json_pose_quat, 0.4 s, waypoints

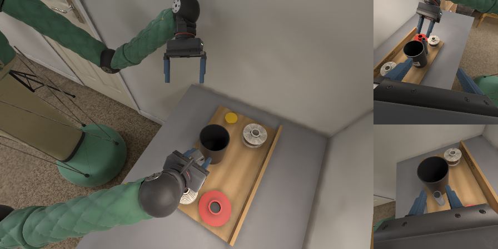R 972 -89 186, 25 70 -67, 94 -34 0, 47. L 867 128 277, 14 -77 -62, -98 -3 -18, 110. Camera 1010 -261 719, -18 45 -88, 96 26 -6
{"right": {"position": [0.972, -0.089, 0.186], "rotation": [0.233, -0.748, -0.526, -0.332], "gripper": 0.047}, "left": {"position": [0.867, 0.128, 0.277], "rotation": [0.240, 0.620, -0.653, 0.362], "gripper": 0.110}}

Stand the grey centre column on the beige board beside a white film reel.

{"right": {"position": [0.973, -0.083, 0.135], "rotation": [0.235, -0.746, -0.525, -0.335]}}
